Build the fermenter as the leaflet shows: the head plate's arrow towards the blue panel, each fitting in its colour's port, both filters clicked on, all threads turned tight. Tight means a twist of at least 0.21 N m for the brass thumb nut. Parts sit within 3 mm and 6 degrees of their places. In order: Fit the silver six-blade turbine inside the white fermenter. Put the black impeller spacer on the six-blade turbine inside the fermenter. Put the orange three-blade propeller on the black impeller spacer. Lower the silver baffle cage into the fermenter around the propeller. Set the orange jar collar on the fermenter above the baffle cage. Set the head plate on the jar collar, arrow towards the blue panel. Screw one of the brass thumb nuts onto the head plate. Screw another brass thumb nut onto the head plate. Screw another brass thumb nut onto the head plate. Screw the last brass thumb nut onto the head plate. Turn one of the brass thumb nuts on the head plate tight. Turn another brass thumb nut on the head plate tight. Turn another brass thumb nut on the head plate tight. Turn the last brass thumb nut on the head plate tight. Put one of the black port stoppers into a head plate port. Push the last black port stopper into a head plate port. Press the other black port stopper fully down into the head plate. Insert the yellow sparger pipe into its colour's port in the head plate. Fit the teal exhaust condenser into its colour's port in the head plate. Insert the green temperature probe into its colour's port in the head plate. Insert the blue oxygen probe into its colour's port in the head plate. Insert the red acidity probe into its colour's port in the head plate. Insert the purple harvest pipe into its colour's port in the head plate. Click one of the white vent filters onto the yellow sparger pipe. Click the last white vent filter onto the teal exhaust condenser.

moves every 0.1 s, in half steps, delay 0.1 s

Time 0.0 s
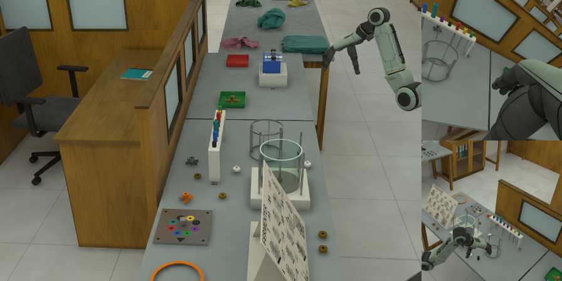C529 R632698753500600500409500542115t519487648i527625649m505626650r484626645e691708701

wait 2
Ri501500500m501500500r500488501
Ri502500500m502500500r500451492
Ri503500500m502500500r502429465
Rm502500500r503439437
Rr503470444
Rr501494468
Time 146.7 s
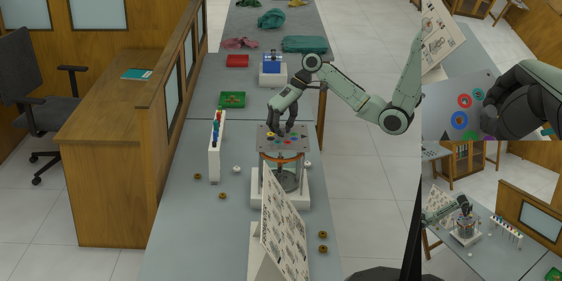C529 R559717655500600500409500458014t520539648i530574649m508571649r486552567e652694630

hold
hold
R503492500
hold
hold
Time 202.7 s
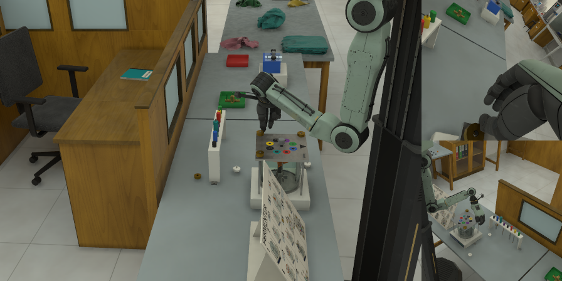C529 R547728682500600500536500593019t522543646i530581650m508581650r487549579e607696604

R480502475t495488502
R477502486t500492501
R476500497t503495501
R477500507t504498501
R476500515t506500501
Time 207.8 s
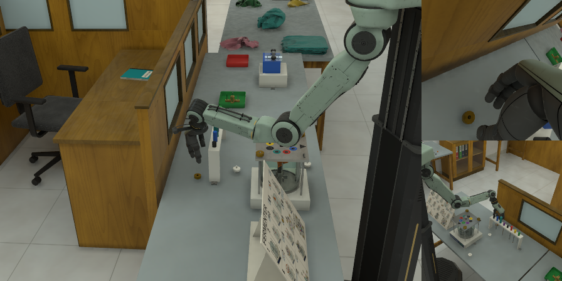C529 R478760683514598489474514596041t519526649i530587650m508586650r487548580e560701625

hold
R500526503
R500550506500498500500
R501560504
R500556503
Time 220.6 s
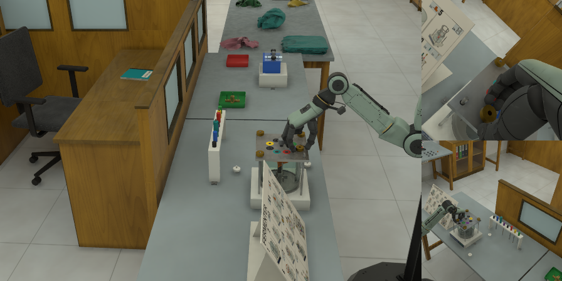C529 R575729645500600500400500491034t520530649i530583650m508583650r487548579e674716628

Rt500506499i500497500m500496499r500500499
Rt500497501i500501501m500501501r500500501
Rt500501500i500497500m500497500
Rt500502501i500496500m500496501
Ri500495500
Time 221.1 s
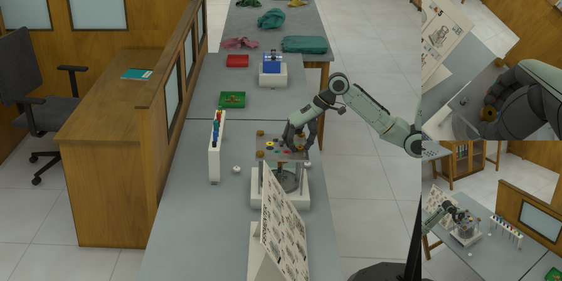C529 R575729645500600500400500491028t520533648i531581650m508580650r487548579e674716628

Rt500503500i500495500m500495500
Rt499500500i500495500m500499500
Rt500503499i500499499m500498499
Rt501511497i499497499m500495498r500500498
Rt502519495i499494498m499492497r500500496
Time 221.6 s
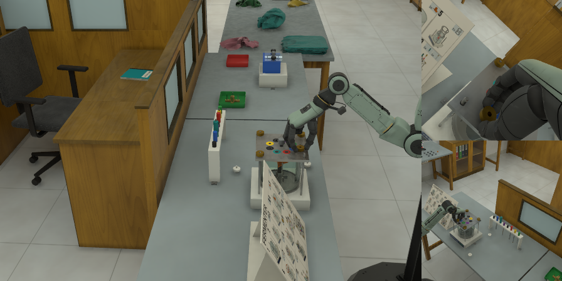C529 R575729645500600500400500491023t519534649i531576650m508576650r487548579e674716628

Rt502522494i498491498m499490496
Rt502520494i499490497r500500496
Rr500500497
Rr500500497
Ri498490497m500490496r500501497
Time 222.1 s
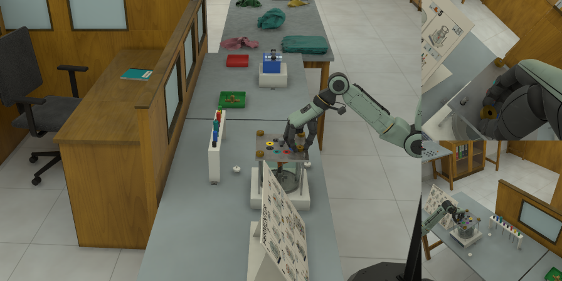C529 R575729645500600500400500491020t520537648i531576650m508576650r487548574e674716628

R500496500
R500478500t501519494r500501497
R500458497500502500500
R503442479500510500500r500501497
R507440459500518500500
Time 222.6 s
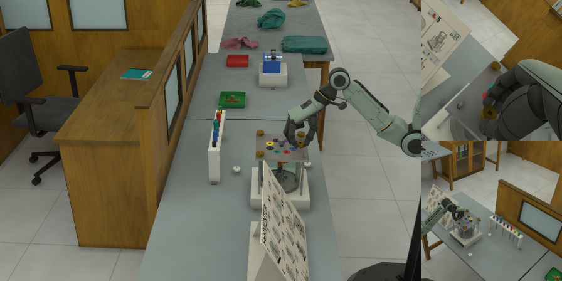C529 R575723645500600500400500493020t520537648i531576650m508576650r487549570e672716629

R509464447500522500500
R509494447499520498500r500502499
R507520465499512498500
R502532487
R500522500
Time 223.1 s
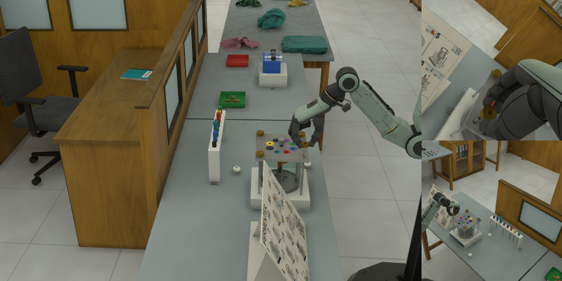C529 R577720633500600500400500508020t520537648i531576650m508576650r487552567e673716627

hold
R500500500
hold
R500502500
R500508500
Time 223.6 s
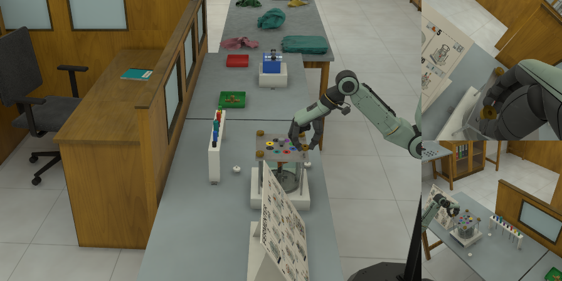C529 R577721633500600500400500508020t520537648i531576650m508576650r487552567e675716626

R499516498
R499520498
R500520500
R500518500
R500516500
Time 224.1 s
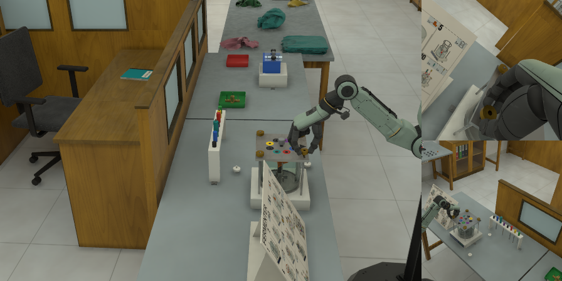C529 R577726633500600500400500508020t520537648i531576650m508576650r487552567e678716626

hold
R500502500
hold
hold
R503504500
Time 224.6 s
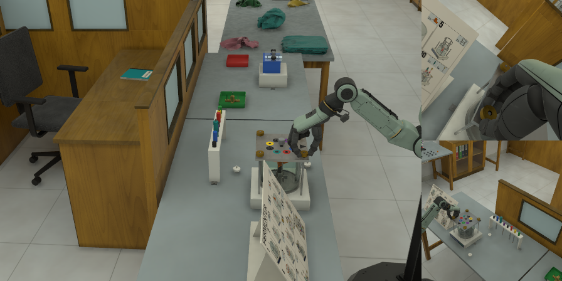C529 R577728633500600500400500508020t520537648i531576650m508576650r487552567e679716626

R503508500501506502500
R502506499500530500500
R503504500502556499500
R503504500502568499500
R503504500500574500500
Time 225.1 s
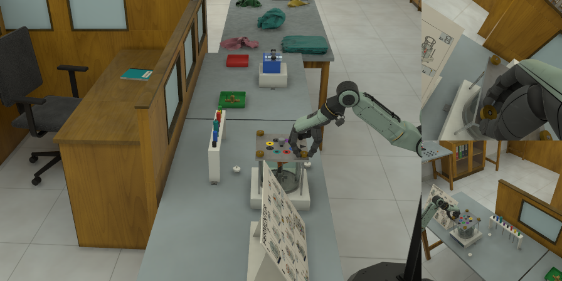C529 R577728633499600500406499535020t519537648i531577650m508576650r487552567e680716626

R501504502499576498500
R501504502500566497500t501512497i499493498m500493498
R501504502502538499500t500503500i500498500m500498500
R501504502502514499500t499500500i500501500m500501500
Rt500500499
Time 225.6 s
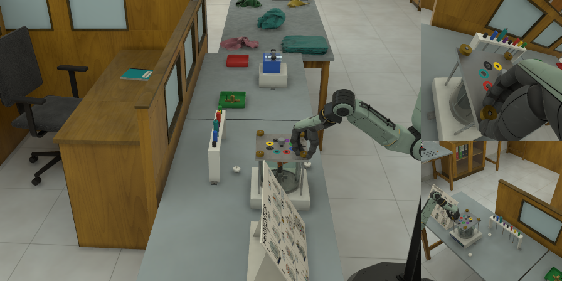C529 R577729633499600500436499577022t519535649i531577650m508576650r487552567e673716624

Ri500502500m500501500
Rt500500499m500501500
Rt500497500i500503500m500504500
Ri499503500
Rm500502500
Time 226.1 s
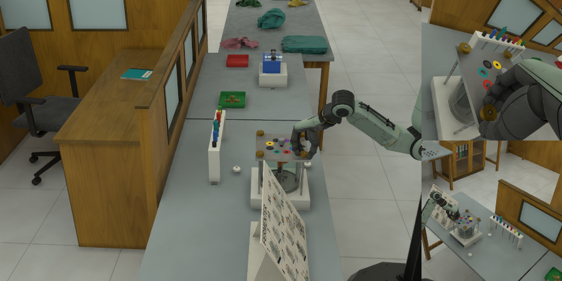C529 R577729633500600500437500578027t519533648i531580650m508579650r487552567e673716624

Ri499500500m500501500r500498504
R498498501i500499500r500497507
R491496508r500497509
R484494512r500498508
R477496504
